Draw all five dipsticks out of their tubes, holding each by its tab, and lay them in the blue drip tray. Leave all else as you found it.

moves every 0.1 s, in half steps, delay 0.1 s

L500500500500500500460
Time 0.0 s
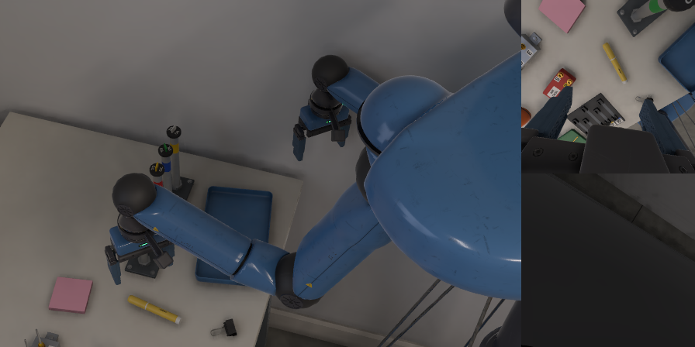C551 R550864564500600500591500542094e615809518 L460854478500600500591500542094e532820452

R506500495501498502500 L502496506501496504460
R516502487505494506500 L503490513501492514460
R529506479512488511500 L506486521504484527500
R543508470518482516500 L510486528509476539500
R554510461524474519500 L512486534514470548460
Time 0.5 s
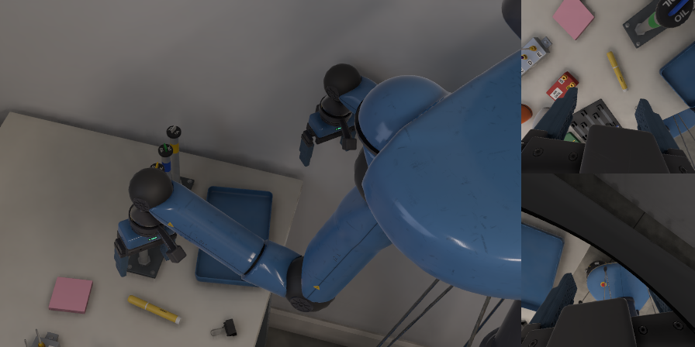C551 R554865561494600506588503548094e621813513 L460853482485599502585512551074e537821451

R560512454529470520500 L513486538519466554461
R560510454527472517500 L510486541524466558500
R554508459519476510500 L510486541527468558500
R542508469513482503500 L510486544531470557500
R526508479506488498500 L510488544537474558500
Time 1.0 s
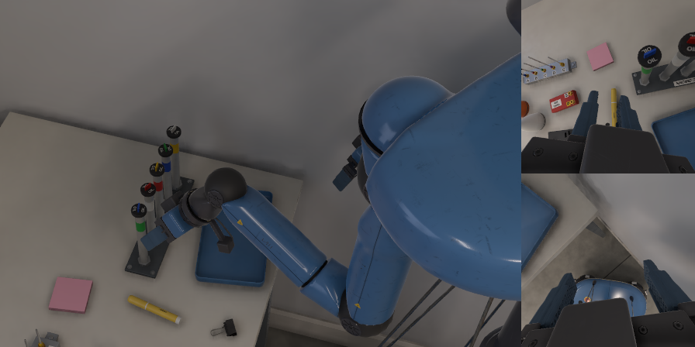C551 R570867549476594523573502569094e648824493 L464849493436576507551535579028e560824441

R514504489502494499500 L509490542537478555500
R505502496 L507492541536482551500
L504492543540484542500
L498496548543486527500
L488496546541486513500
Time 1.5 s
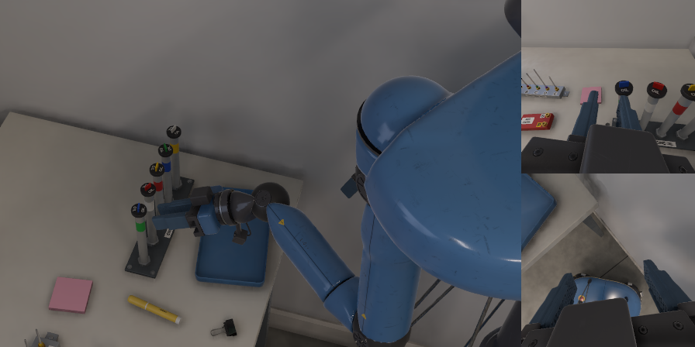C551 R573868547475594524570500572094e653824490 L466846505407536511519519596028e566823432

L480498529531490503500
L480502514517494499500
L490500503507498499500
hold
L502500499
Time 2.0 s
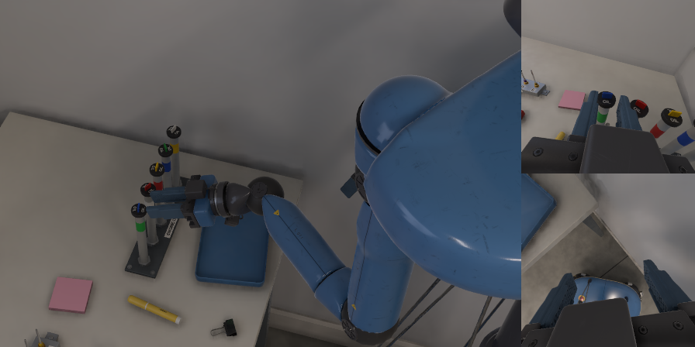C551 R573868547475594524570500572094e653824490 L462846510406531512513500599028e562824437

L500500500
L494500502
L481504502
L471506503
L467504504
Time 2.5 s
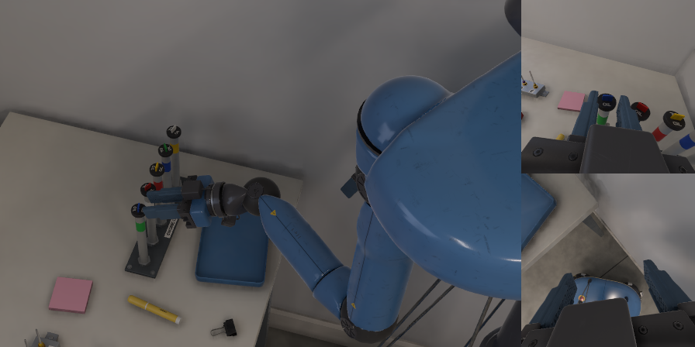C551 R573868547475594524570500572094e653824490 L459847511406531512513500599028e561824438

L471504503500500500472
L483500501
L493500501
hold
hold
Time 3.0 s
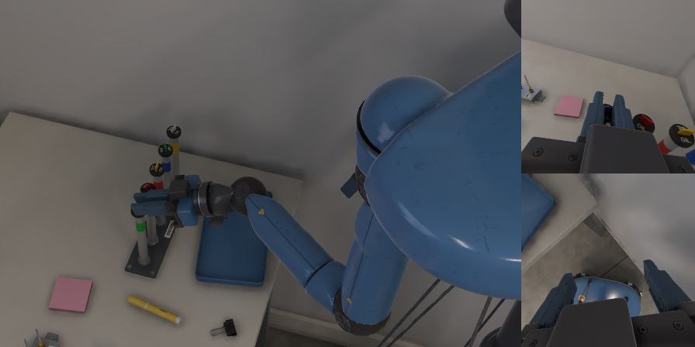C551 R573868547475594524570500572094e653824490 L454847511406531512513500599015e559824442

hold
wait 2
L500478500
L500454500
L500426500
L499404498500498500500
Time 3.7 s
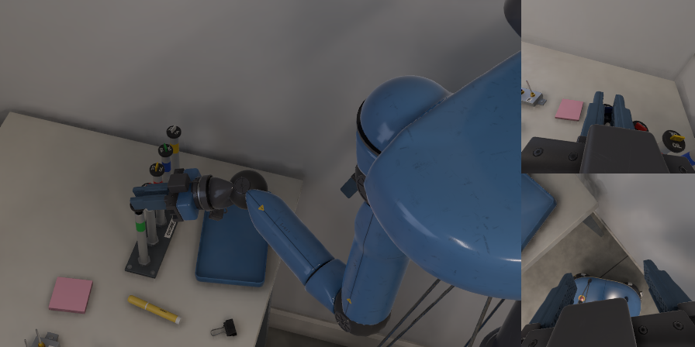C551 R573868547475594524570500572094e653824490 L454840511406531512513500599015e559824442

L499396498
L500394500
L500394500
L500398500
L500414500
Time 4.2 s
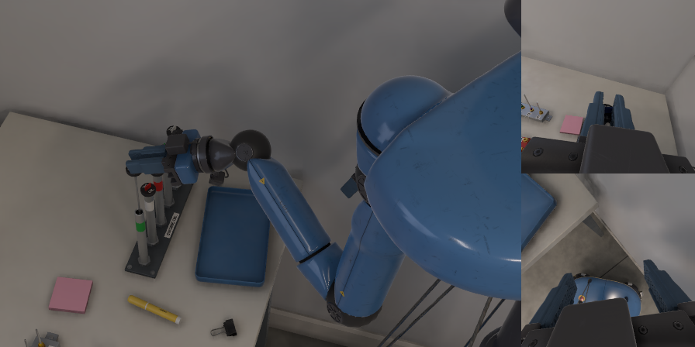C551 R573868547475594524570500572094e653824490 L454809511406531511512500599015e554824448

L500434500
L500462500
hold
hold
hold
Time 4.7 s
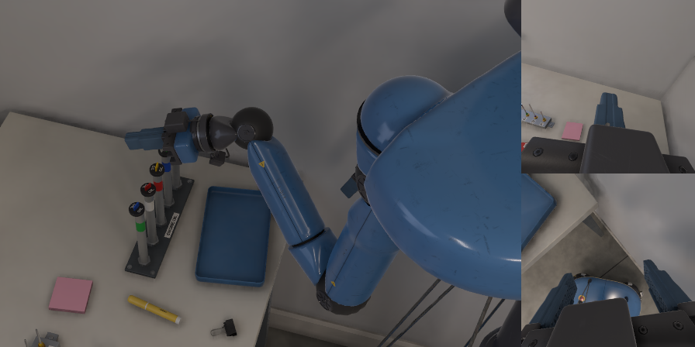C551 R573868547475594524570500572094e653824490 L454799511406531511512500599000e551824451

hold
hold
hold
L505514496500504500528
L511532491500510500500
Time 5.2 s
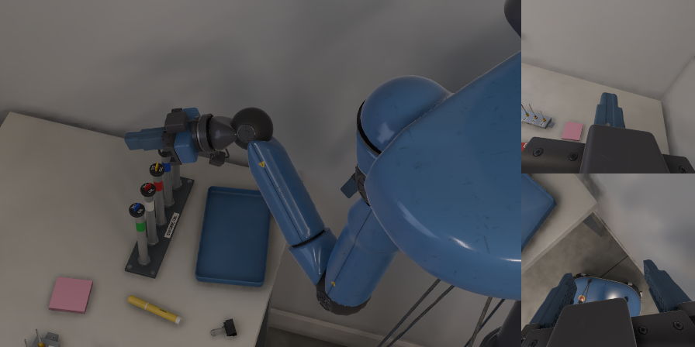C551 R573868547475594524570500572094e653824490 L454801511406531512513500599000e552824450

L518552488502518499500
L523568484502526499500
L528584480502532499500
L528594480502536499500
L526596484503536500500
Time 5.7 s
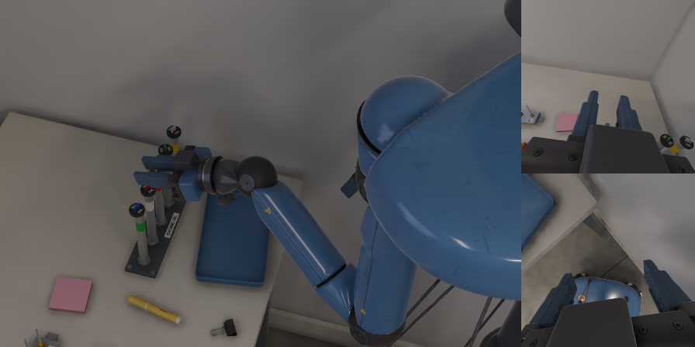C551 R573868547475594524570500572094e653824490 L460821507413532536538499592028e569823433

L517568489503526500500
L506528495
hold
L500500500500500500500
hold
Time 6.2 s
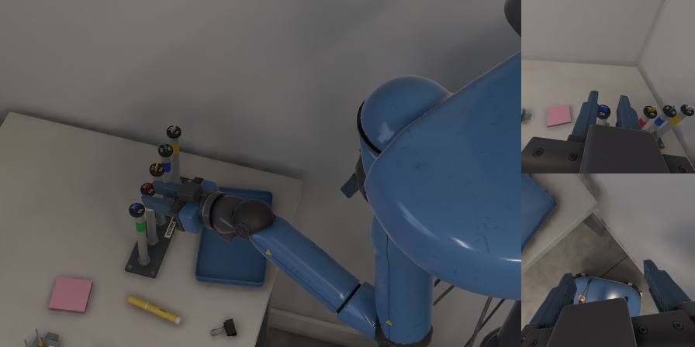C551 R573868547475594524570500572094e653824490 L463830505417531547548498587028e575822430

hold
L500498500
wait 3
L500498500
L500498500
hold
hold
L495512504500502500500
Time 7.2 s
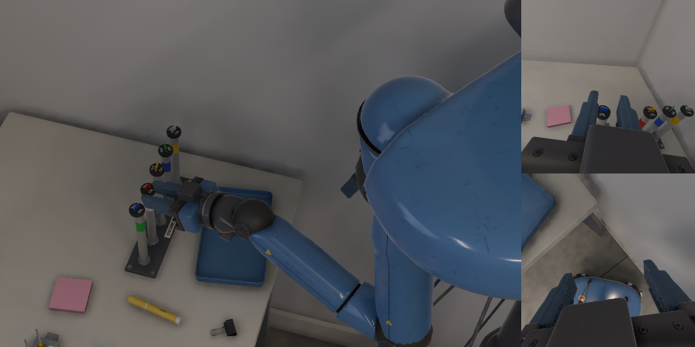C551 R573868547475594524570500572094e653824490 L463830505417531547548498587028e575822430

L489526506498506501500
L485538510498508501500
L480546514498510501500
L476548515
L474544516498502501500
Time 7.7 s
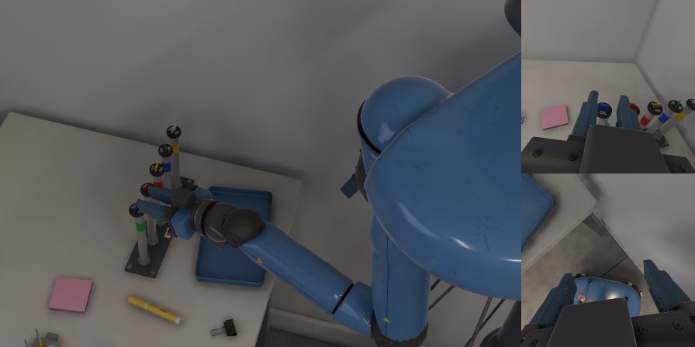C551 R573868547475594524570500572094e653824490 L459838508420531551553499585028e573823433

L479532515
L482516512500502500472
L489508509
L495502504
L498500501
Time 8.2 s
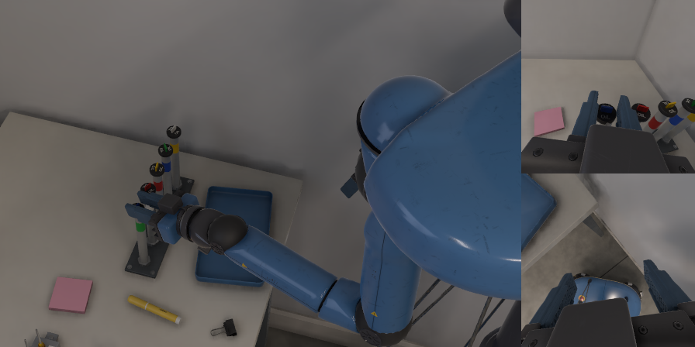C551 R573868547475594524570500572094e653824490 L453846511420531552555500584028e567824437

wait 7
L502500499
hold
hold
hold
L500480500
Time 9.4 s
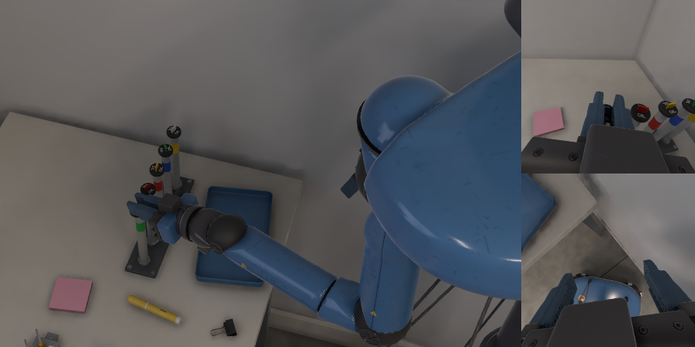C551 R573868547475594524570500572094e653824490 L453846511420531552555500584015e567824437

L503456500
L504428502
L504408505
L503398503
L501396502
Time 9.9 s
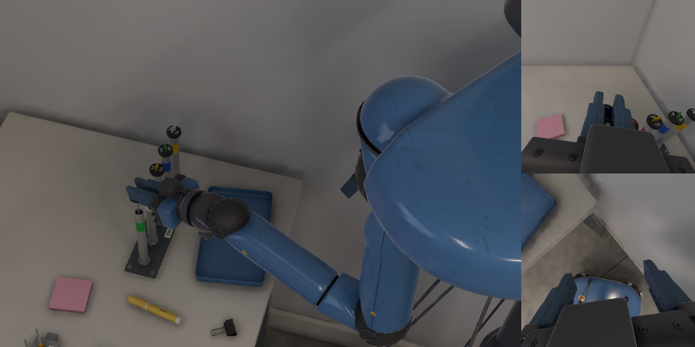C551 R573868547475594524570500572094e653824490 L454828512421531552555500584015e566824437

L498396501
L498400501
L498414501
L500436500
L500466500
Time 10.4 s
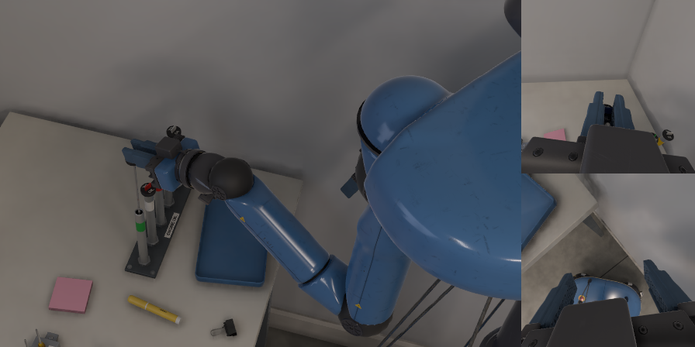C551 R573868547475594524570500572094e653824490 L454802512421531552555500584015e558824443

L500488500
hold
hold
L515504496497500497500
L532510492497500490500
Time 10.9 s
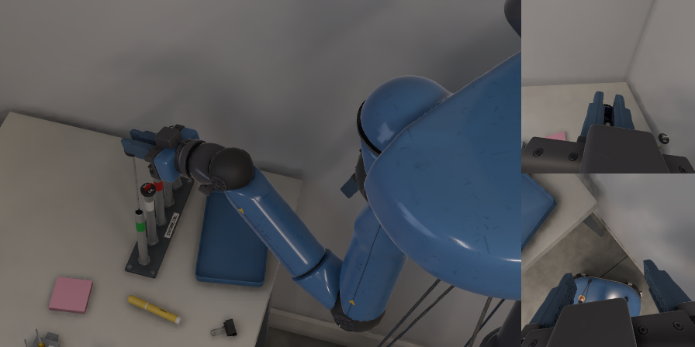C551 R573868547475594524570500572094e653824490 L455800512421531552555500584015e558824443

L552526491498500476500
L565544488504496461500
L562558488515488446500
L551566490525478439500
L541572490526470437500
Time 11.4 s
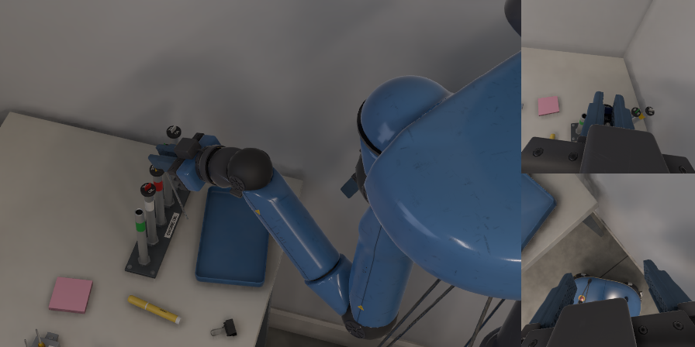C551 R573868547475594524570500572094e653824490 L468809509430551551549481585015e562824440

L536574494526464437500
L533574493523460437500
L533576493520458440500
L532576495517456442500
L532576495516454443500
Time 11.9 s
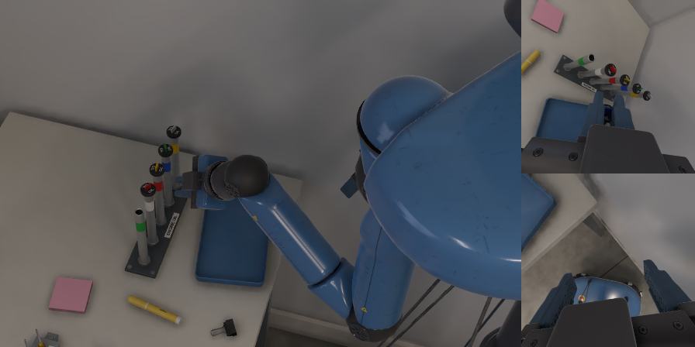C551 R573868547475594524570500572094e653824490 L479832507454577544488445583015e563824439

L532576495511450444500
L532578495507448445500
L530578496504448448500
L529576497501446448500
L529576497498442450500
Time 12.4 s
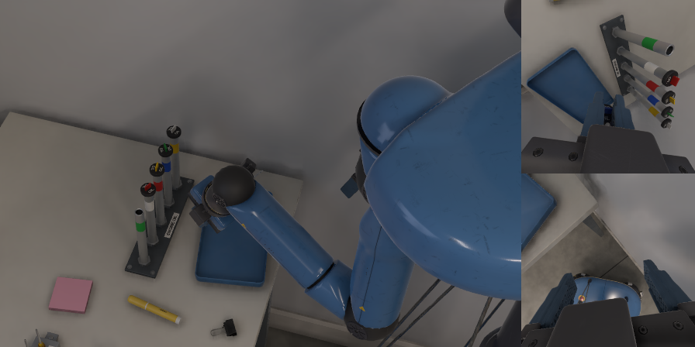C551 R573868547475594524570500572094e653824490 L487851506476590536432458560015e562824440

L529576497495442453500
L527584499493448459500
L524592498491456466500
L518586500494472479500
L511576501498488491500
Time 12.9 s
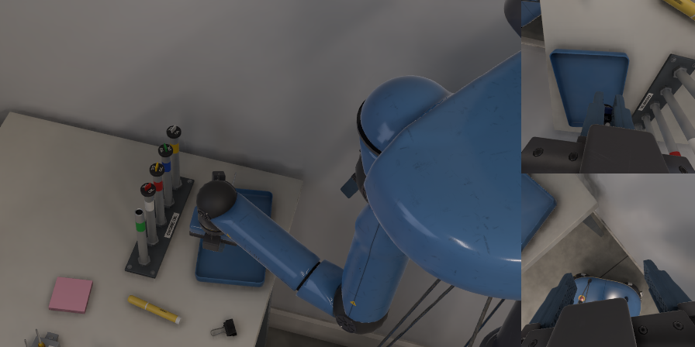C551 R573868547475594524570500572094e653824490 L495875506501597524401497517015e558824443

L506556501
L502536499
L502516499
L500504500
hold
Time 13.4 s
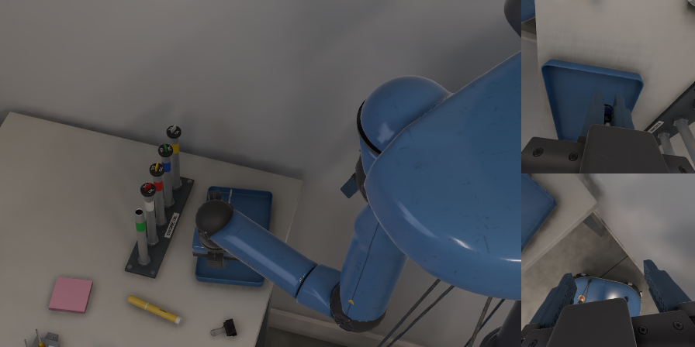C551 R573868547475594524570500572094e653824490 L496889506503597523401501511015e557824443

hold
L500514500
L498530501
L498536501
L498532501501500502513
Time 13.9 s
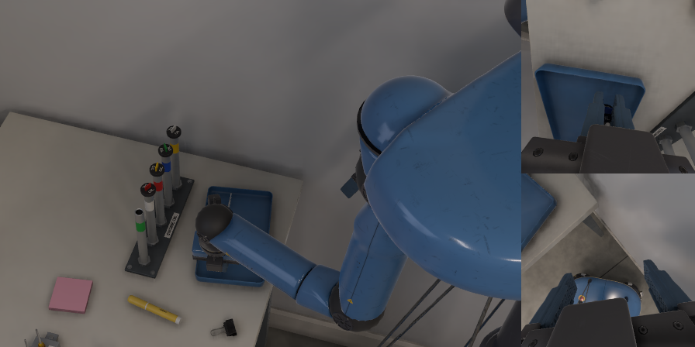C551 R573868547475594524570500572094e653824490 L496895506503597523401501511015e556824444

L498520501
L500508500
hold
hold
hold
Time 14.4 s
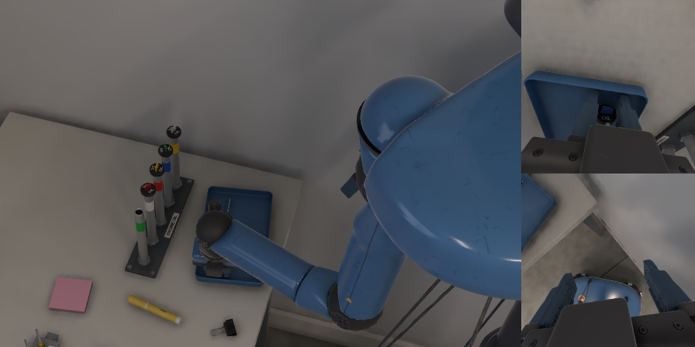C551 R573868547475594524570500572094e653824490 L496897506503597524401500511028e556824444

L500500500
hold
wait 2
L499482498
L497462497501502502500
L491444495503516510500
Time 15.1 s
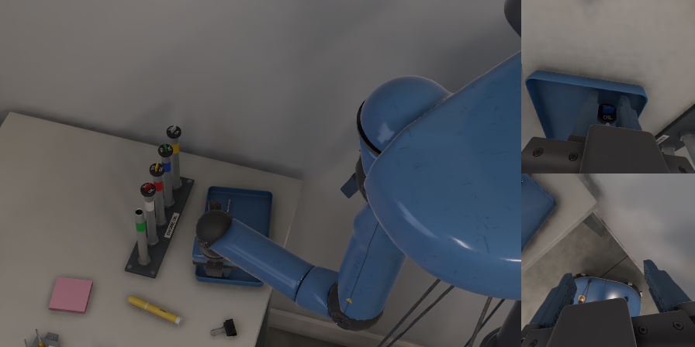C551 R573868547475594524570500572094e653824490 L496895506503597524401500512028e557824443

L483432495508532519500
L479436499511548530500
L474446503513560541500
L474452506511564548500
L472452507508562551500
